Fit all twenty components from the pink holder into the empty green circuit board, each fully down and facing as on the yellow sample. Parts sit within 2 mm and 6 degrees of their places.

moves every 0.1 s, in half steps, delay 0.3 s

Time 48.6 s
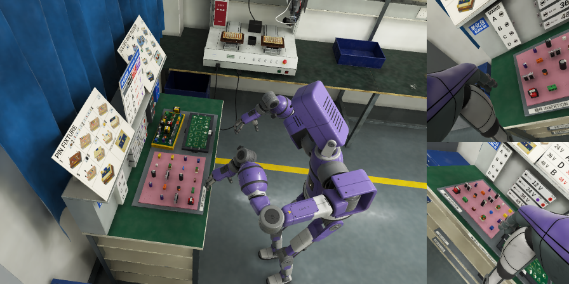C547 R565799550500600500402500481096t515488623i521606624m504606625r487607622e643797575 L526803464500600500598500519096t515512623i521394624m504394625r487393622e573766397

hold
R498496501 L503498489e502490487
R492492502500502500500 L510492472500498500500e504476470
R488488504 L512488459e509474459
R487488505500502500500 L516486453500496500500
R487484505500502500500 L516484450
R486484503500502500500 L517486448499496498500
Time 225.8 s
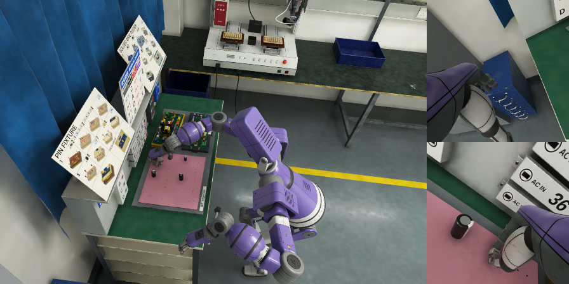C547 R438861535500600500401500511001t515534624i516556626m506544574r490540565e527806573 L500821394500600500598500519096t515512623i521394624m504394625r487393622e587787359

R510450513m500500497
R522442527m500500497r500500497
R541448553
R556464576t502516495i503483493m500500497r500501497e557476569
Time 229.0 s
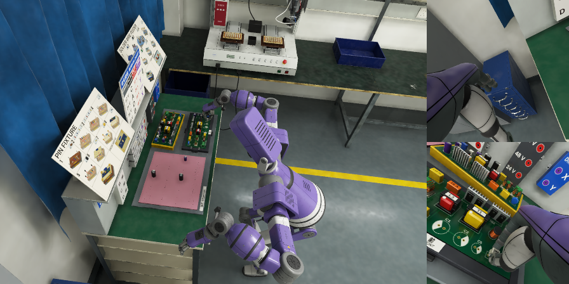C547 R512856633500600500401500512000t515535624i516555626m506545564r490542556e607805608 L500821394500600500598500519096t515512623i521394624m504394625r487393622e587787358

R500510500
R500510500
R500510500
hold
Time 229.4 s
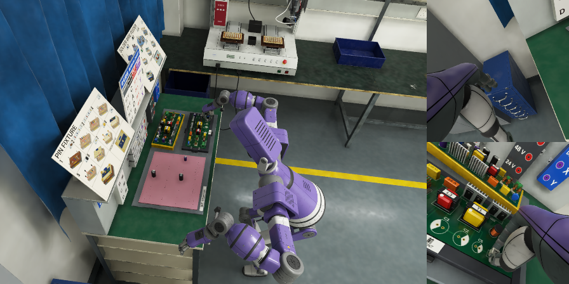C547 R512858633502600500401502515000t515535624i516555626m506545564r490542556e606805609 L500821394500600500598500519096t515512623i521394624m504394625r487393622e587787358

hold
R500504500
R500502500
R500496500501502502500
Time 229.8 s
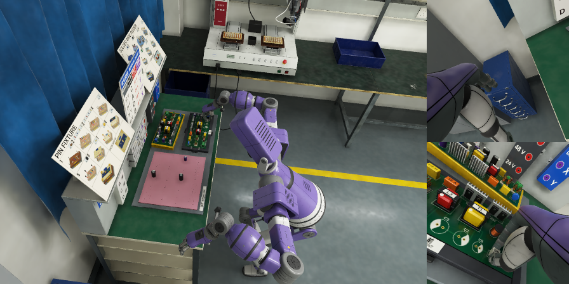C547 R512858633502600500401502515000t515535624i516555625m506545564r490542556e605805609 L500821394500600500598500519096t515512623i521394624m504394625r487393622e587787358

hold
R498500501
R498500501501500502500
R500502500
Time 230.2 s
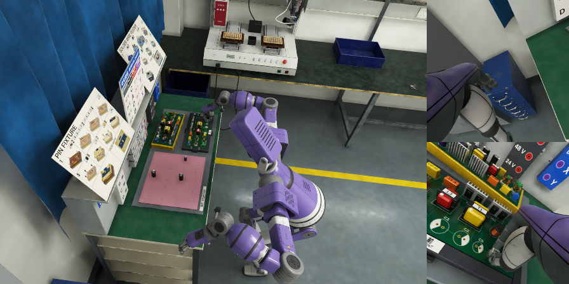C547 R512858633502600500401502516000t515535624i516555626m506545564r490542556e606805609 L500821394500600500598500519096t515512623i521394624m504394625r487393622e587787358

R500504500
R500506500
R500504500
hold
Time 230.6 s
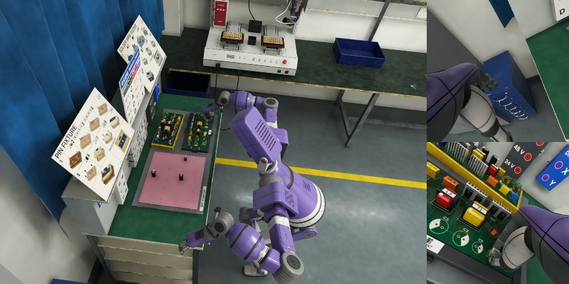C547 R512859633501600501401501516000t515535624i516555626m506545564r490542556e606805608 L500821394500600500598500519096t515512623i521394624m504394625r487393622e587787358

hold
Rt501509498i501491497
Rt499500500i500499500
Rt500499500i500501500
Rt500498500i500501500
Rt501498500i500502500
R500502500t501498500i500503500
Rt500496499i499508499m500498503r500499504
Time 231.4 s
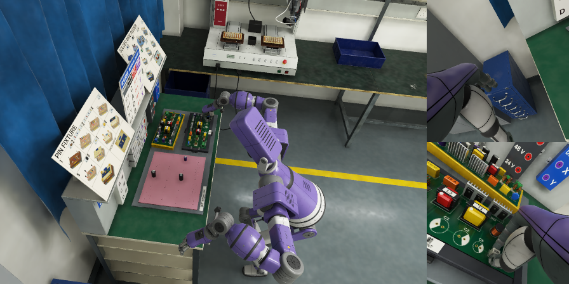C547 R512859633501600501401501516003t514533624i516557626m506545564r490542556e606805608 L500821394500600500598500519096t515512623i521394624m504394625r487393622e587787358

Rt500497500i499509499m500500504r500499505
Rt500499500i499508499m500500505r500498506
Ri499502500m500500503r500499506
R500494500t500501500i500498501m500500502
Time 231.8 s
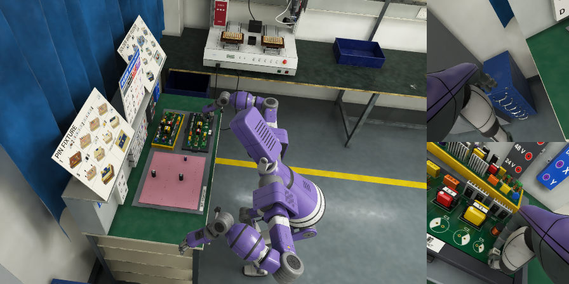C547 R512859633501600501401501516008t515530624i516561625m506544565r490541558e606805608 L500821394500600500598500519096t515512623i521394624m504394625r487393622e587787358

R500482500m500500502
R500472500m500500502r500500501
R500466500m500500502
R500468500m500500502
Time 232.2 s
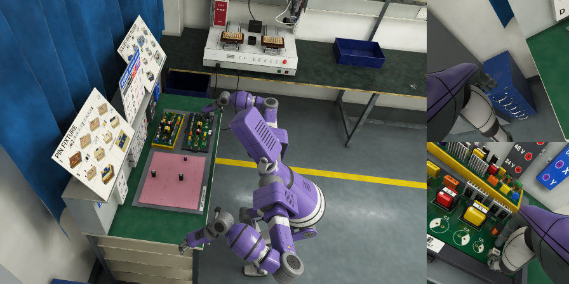C547 R512858633501600501401501516010t515529624i515565625m506544569r490540565e606805608 L500821394500600500598500519096t515512623i521394624m504394625r487393622e587787358

Rm500500502
Rm500500502
Rm500500502
hold
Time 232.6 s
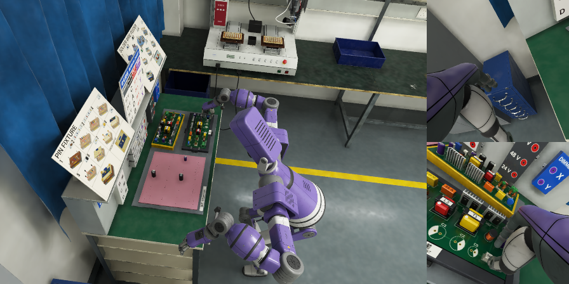C547 R512852633501600501401501516009t515530624i515564626m507544572r490540566e606804608 L500821394500600500598500519096t515512623i521394624m504394625r487393622e587787358

R500500500
R499498498t500497500i499503500
R497484490t500492500i499508500
R491472475t500492500i500508500
R481472449498502501500
R470480423500504500500
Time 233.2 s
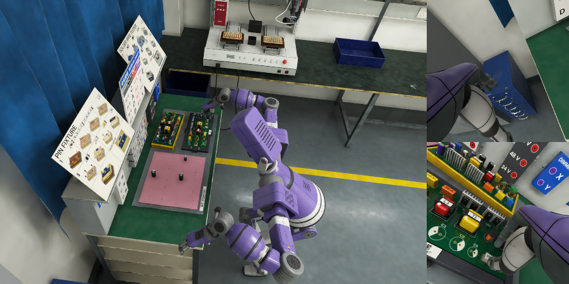C547 R512852633501600501401501516012t515528624i515565626m507544574r490540566e606804608 L500821394500600500598500519096t515512623i521394624m504394625r487393622e587787358

R465488405500506500500
R460494396500508500500
R459496394500510500500
R457498391498510501500
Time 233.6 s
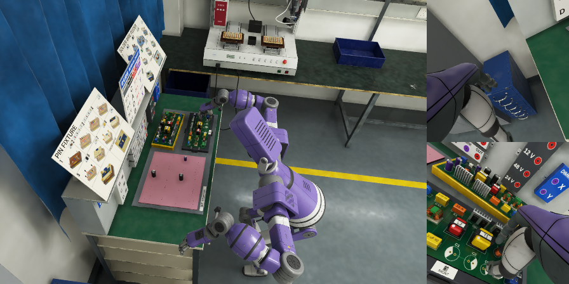C547 R507847620501600501402501518022t515521624i515572626m507544574r490540566e605804609 L500821394500600500598500519096t515512623i521394624m504394625r487393622e587787358

R458498393498510501500
R461498393500510500500
R460496392500510500500e419492495 Le500502500
R460496392498510501500
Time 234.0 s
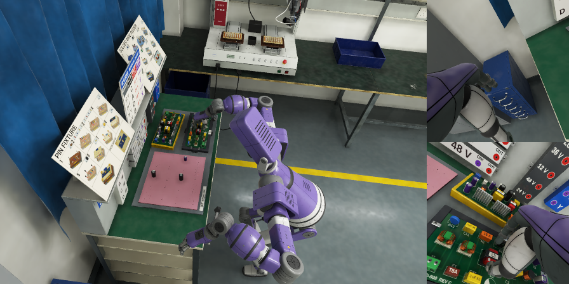C547 R498846598500600500403500525022t515521624i515572626m507544574r490540566e597803609 L500821394500600500598500519096t515512623i521394624m504394625r487393622e587787359

R459496394498510501500
R461504393500508500500
R462510404500506500500
R469520416500504500500
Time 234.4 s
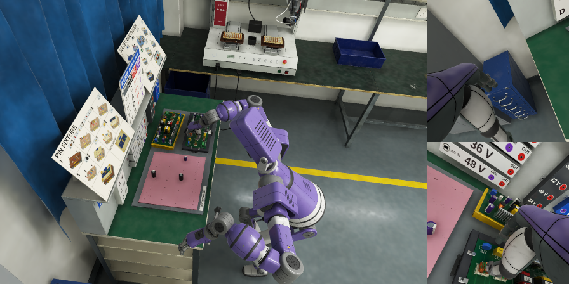C547 R490845575500600500405500532022t515521624i515572626m507544574r490540566e580802608 L500821394500600500598500519096t515512623i521394624m504394625r487393622e587788358

R479530445e448504476
R490534474e474504487
R497524490
hold
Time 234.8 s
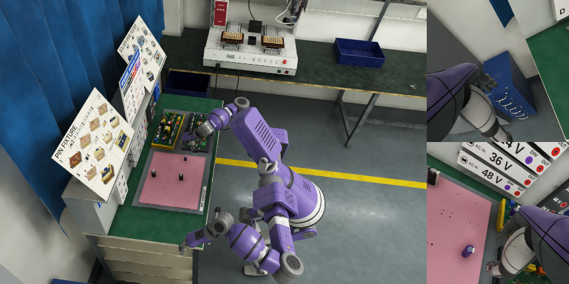C547 R483848555500600500407500536022t515521624i515572626m507544574r490540566e560801602 L500821394500600500598500519096t515512623i521394624m504394625r487393622e587788358

hold
hold
R495516487t500505500i499494500
R490534474500502500500
R490538474t500505500i500494500
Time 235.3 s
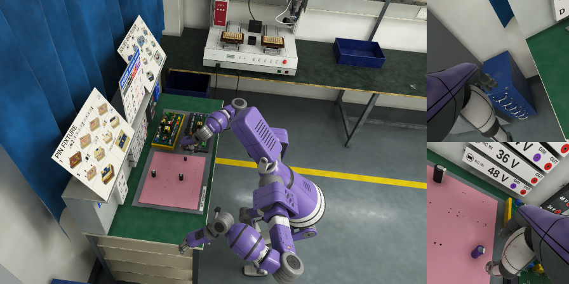C547 R482852553500600500407500536022t515521624i515572626m507544574r490540566e557802600 L500821394500600500598500519096t515512623i521394624m504394625r487393622e587787358

R493528483t500504500i501493500
R497516495t500504500i501493500
R499506498t500504500i501493500
Rt500504500i501493500
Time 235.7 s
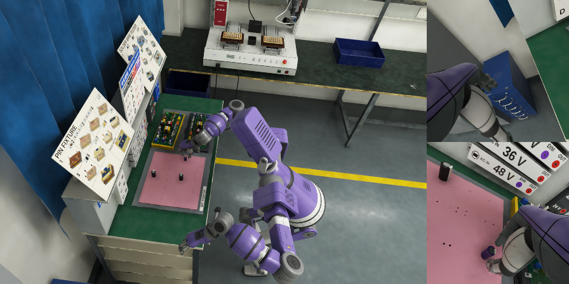C547 R480857549500600500407500537015t515526624i515567626m507544574r490540566e553804598 L500821394500600500598500519096t515512623i521394624m504394625r487393622e587787358

Rt500504500i500498499
Rt501505498i501492497
Rt501511497i502486495m500500497r500500498
Rt502516495i503481493r500500497
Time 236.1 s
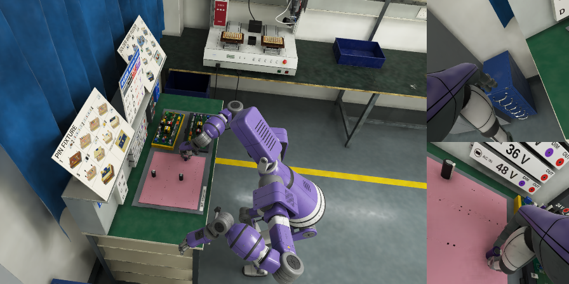C547 R480859549500600500407500537007t515530624i516560626m507544574r490540566e552805598 L500821394500600500598500519096t515512623i521394624m504394625r487393622e587787358

R500498500m500500497
R502486499t501517494m500500497r500500497
R502470503t501512497i502488496m500500497r500500497
R505452513t500507498i501492498m500500497
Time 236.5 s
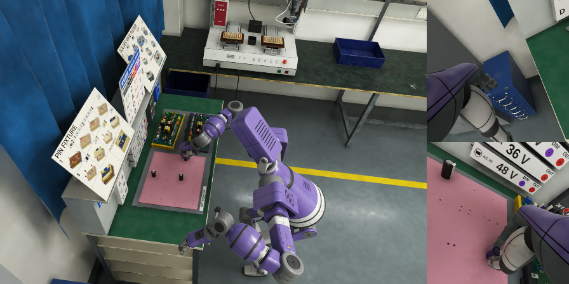C547 R480859548500600500407500537006t515530624i516558626m507544572r490540564e552805598 L500821394500600500598500519096t515512623i521394624m504394625r487393622e587787358

R512440530t501507498m500500497r500501497
R524448560m500500497e555478529
R533460584t501508498m500500497r500501498e581486539
R541478598e595498539 Le503494501
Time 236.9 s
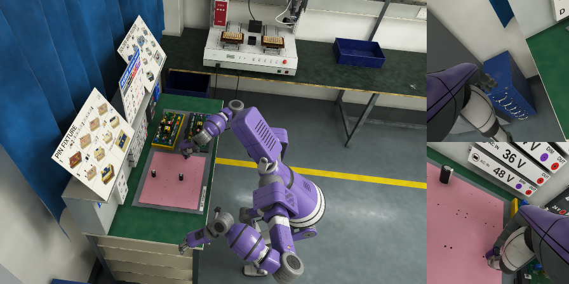C547 R480854549500600500407500537006t515530624i516558626m507544568r490540560e553803598 L500821394500600500598500519096t515512623i521394624m504394625r487393622e587787358

R542490605t501510498i502490497m500501498r500501498
R542496605t501512497i502488496
R542498607t501514496i502487495r500501499
R542498605t501515495i502485494m500500499r500501499
